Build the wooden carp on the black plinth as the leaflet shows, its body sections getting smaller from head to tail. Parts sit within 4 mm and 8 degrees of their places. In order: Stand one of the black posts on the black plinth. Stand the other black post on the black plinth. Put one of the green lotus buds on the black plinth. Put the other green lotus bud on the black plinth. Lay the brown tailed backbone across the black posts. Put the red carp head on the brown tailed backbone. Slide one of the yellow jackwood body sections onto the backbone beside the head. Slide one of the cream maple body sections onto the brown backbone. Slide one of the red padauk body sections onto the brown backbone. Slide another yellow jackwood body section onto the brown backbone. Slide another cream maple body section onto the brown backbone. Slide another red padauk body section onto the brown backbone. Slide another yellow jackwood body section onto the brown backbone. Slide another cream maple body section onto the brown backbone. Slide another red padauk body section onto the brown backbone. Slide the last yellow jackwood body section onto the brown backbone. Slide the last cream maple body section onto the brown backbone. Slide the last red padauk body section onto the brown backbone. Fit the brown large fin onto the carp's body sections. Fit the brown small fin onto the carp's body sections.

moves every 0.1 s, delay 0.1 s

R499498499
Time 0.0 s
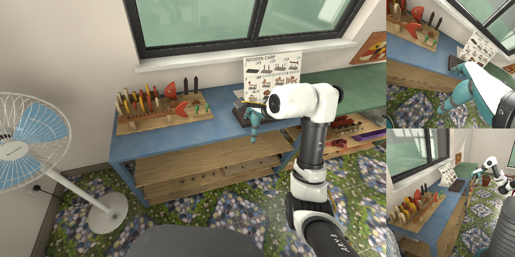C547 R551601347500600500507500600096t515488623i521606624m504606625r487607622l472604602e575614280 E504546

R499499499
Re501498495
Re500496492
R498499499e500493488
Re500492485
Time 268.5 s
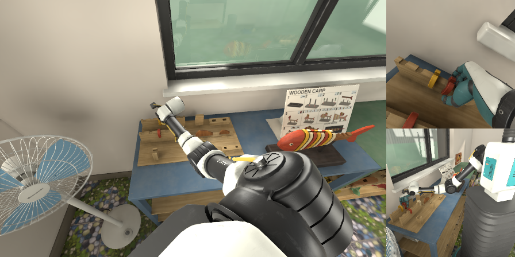C549 R461665413477597497488500599029t515515625i515575626m506543574r490540566l478539560e509615317 E457549

Rt500505500
Rt500502499i500496499
Rt501505499i501491498m500500499r500500499l501500499
Rt501509499i501487498m500500497r500500497l501500497
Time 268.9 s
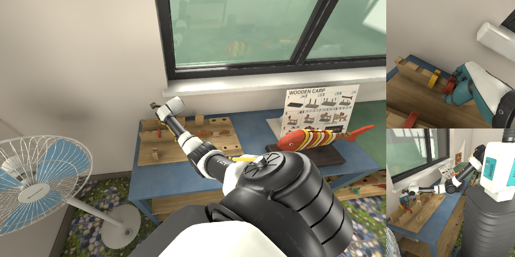C549 R461665413477597497488500599026t515517624i515574625m506543574r490540566l478539560e509615317 E457549

Rt501511499i501487498
Rm500500497r500500497l501500497
Rt501511498m500500497r500500497l501500498
Rm500500497l500500498
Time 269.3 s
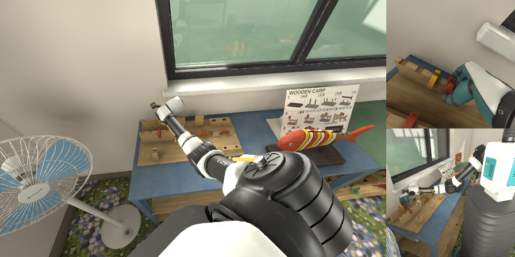C549 R461665413477597497488500599025t515518624i515573625m506544570r490540562l479539556e509615317 E457549

R500494498m500500497r500500497l500500498
R500486499
R500477498502500500500m500500497r500501497l500501498
R500471496504500500500
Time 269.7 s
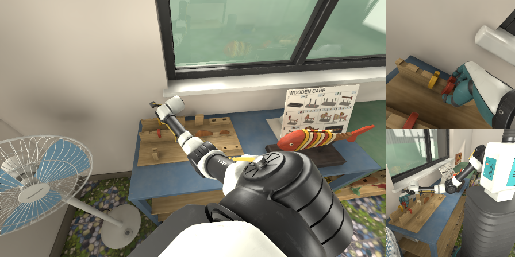C549 R461662413477597497488500599025t515518624i515573625m506544567r490540559l479539554e509615317 E457549

R501466493506500501500m500500497l500501498
R501462489505500501500m500501498r500501498
R502457483502500500500
R502453478497500499500
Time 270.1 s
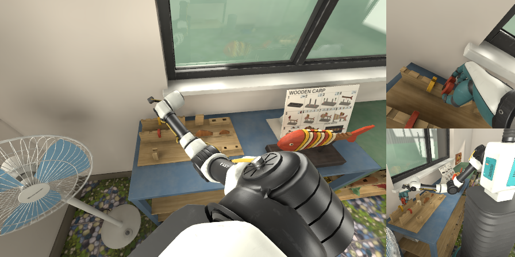C549 R461650411476597504488493599026t515518624i515572625m506544564r490541557l478541552e512618314 E457549

R504450479494499499500t500511499m500501499r499502499l500501499
R505447484494498499500
R508445492496497500500
R511445498498496500500
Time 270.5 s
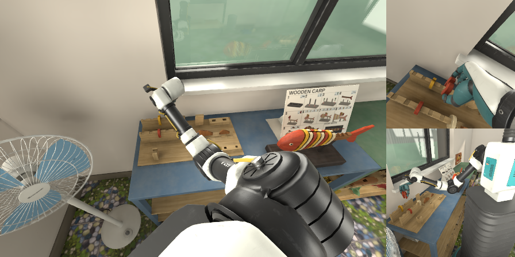C549 R463632404477597498487499599026t515517624i515572625m506545563r490543556l478542551e514618316 E457549

R520448503499494500500
R530456506499490500500
R540468509499488500500
R545480510500486500500
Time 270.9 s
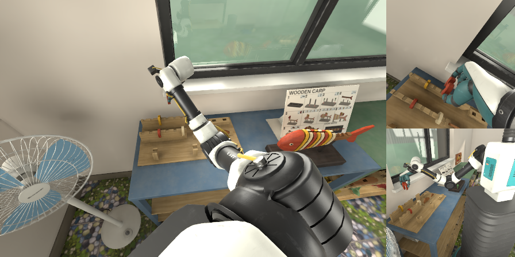C549 R471614405478597495477500597026t515517625i515572625m506545563r490543556l478542551e520611324 E457549

R541490509500487500500
R533495506500489500500
R520497503500493500500
hold
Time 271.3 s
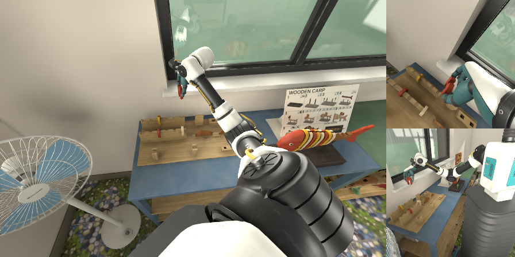C549 R485611409479597491463500593026t514517625i515572625m506545563r490543556l478542551e540604330 E457549

hold
hold
hold
hold
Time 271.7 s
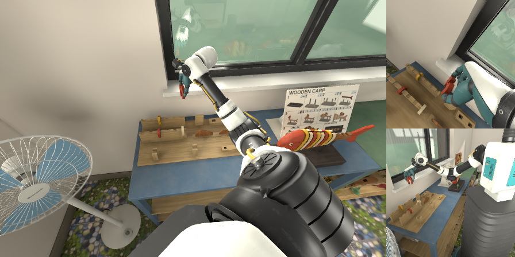C549 R486611409479597491461500592026t514517625i515572625m506545563r490543556l478542551e544602331 E457549

hold
R501498499
hold
R500499499
hold
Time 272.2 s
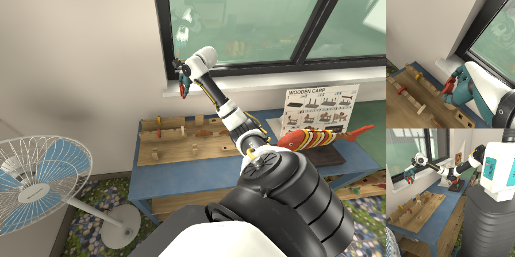C549 R487611409479597491461500592026t514517625i515572625m506545563r490543556l478542551e544602331 E457549

hold
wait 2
B498498496
B494494490
B490489483
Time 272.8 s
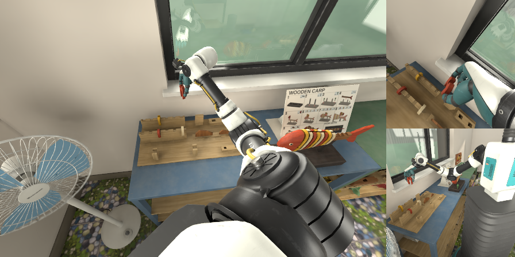C549 R487611409479597491461500592026t514517625i515572625m506545563r490543556l478542551e545602331 E457549

B485485476
B481481470
B478478464
B475475458
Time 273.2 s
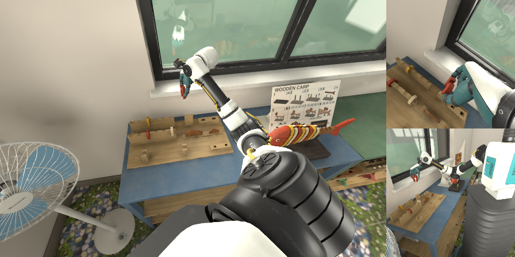C549 R488611409479597491461500592026t514517625i515572625m506545563r490543556l478542551e546602330 E457549

B472473455
B469470451
B468469449
B468469448
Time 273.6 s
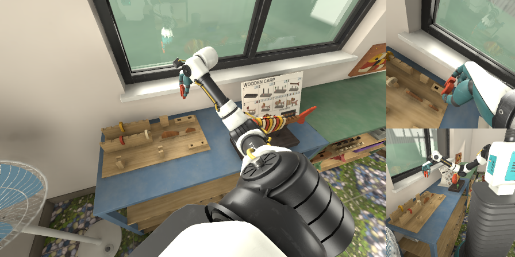C549 R487611409479597491461500592026t514517625i515572625m506545563r490543556l478542551e546602330 E457549

B468469449
B468469449
B470471451
B472473454
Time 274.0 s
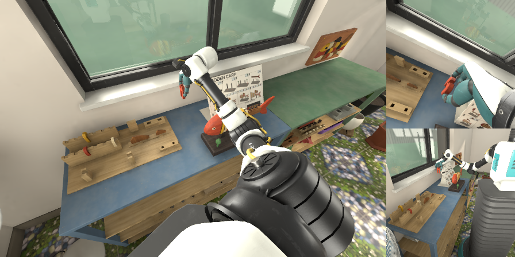C549 R486611409479597491461500592026t514517625i515572625m506545563r490543556l478542551e544602330 E457549

B474475458
B477477463
B481481469
B485485475
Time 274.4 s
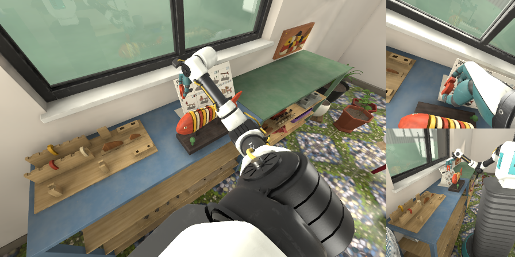C549 R486611409479597491461500592026t514517625i515572625m506545563r490543556l478542551e543602331 E457549

B489489482
B494493489
hold
hold
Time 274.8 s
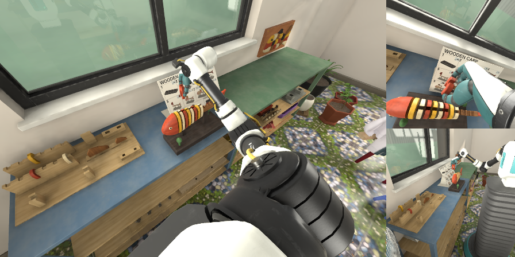C549 R486611409479597491461500592026t514517625i515572625m506545563r490543556l478542551e543602331 E457549

hold
hold
hold
hold
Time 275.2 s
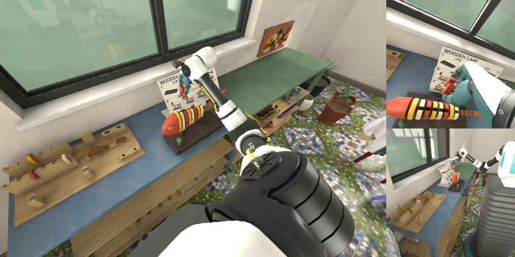C549 R487611409479597491461500592026t514517625i515572625m506545563r490543556l478542551e545602331 E457549

hold
hold
hold
R510498501500497500500
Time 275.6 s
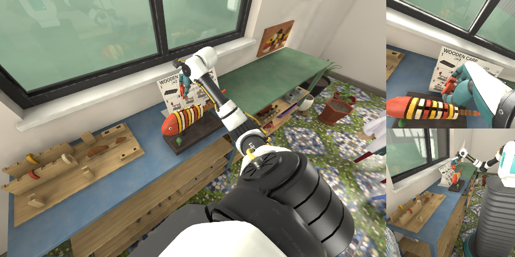C549 R487611409479597491461500592026t514517625i515572625m506545563r490543556l478542551e544602331 E457549

R523498503500494500500
R538499507500491500500
R545501508500488501500
R549509508499487501500
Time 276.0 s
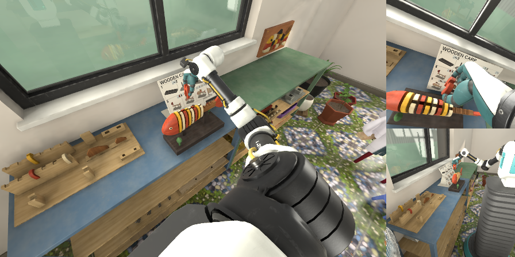C549 R494612411480597489455500589026t514517625i515572625m506545563r490543556l478542551e554597331 E457549

R547517508499488501500
R536528506500491501500
R524534503500493501500
R510531498
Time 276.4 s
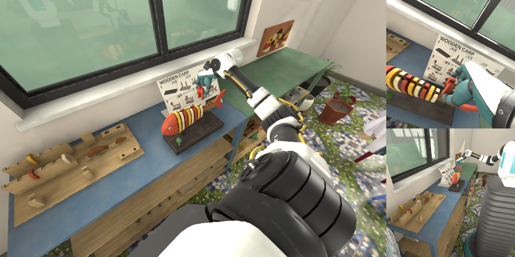C549 R511618414481597486442501581026t514517625i515572625m506545563r490543556l478542551e568586330 E457549

R500522495500498500500
R496511495
hold
R499500498
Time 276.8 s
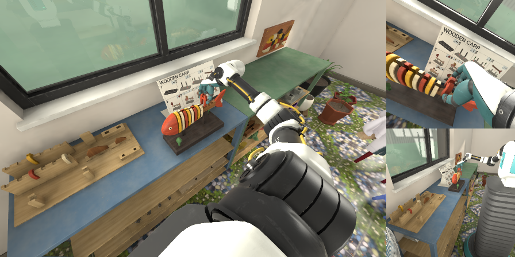C549 R513628413481597485439500579026t514517625i515572625m506545563r490543556l478542551e569589328 E457549

hold
hold
hold
hold
hold
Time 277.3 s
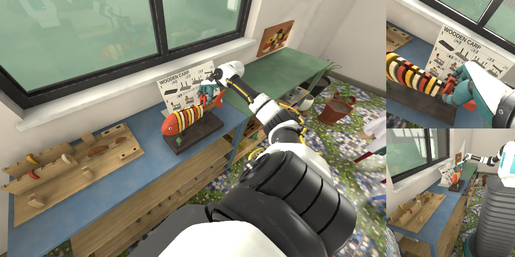C549 R513628413481597485439501579026t514517625i515572625m506545563r490543556l478542551e569589328 E457549

hold
R499497498
hold
R499498498
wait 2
R500500499
R500502499
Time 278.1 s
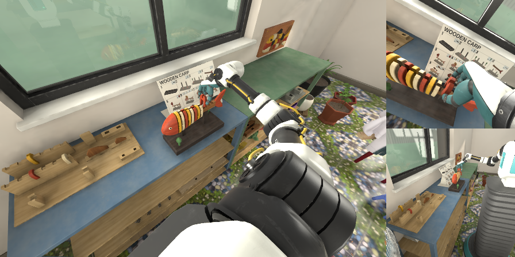C549 R513628413481597485439501579026t514517625i515572625m506545563r490543556l478542551e569589328 E457549

R500507499
R499511498501500498500
R499514498504500495500
R498515497507500491500
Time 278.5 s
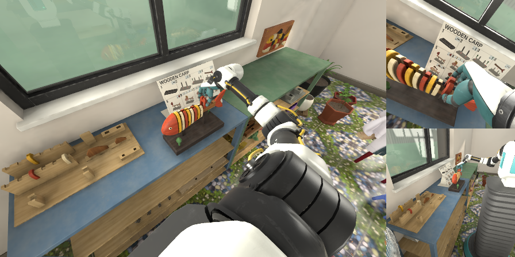C549 R513632413482597485439501579026t514517625i515572625m506545563r490543556l478542551e569591328 E457549

R497514497508500490500
R497512497507500490500
R498507498505500494500
R499503498503500497500
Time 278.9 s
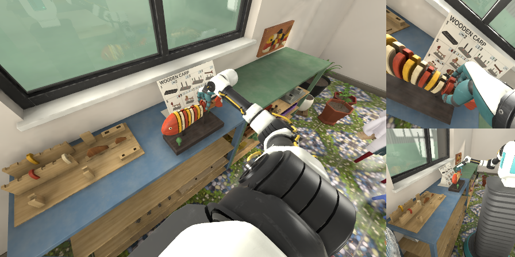C549 R513638413494600494439501579026t514517625i515572625m506545563r490543556l478542551e567596326 E457549

hold
hold
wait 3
R499500499500500499500
R500503499
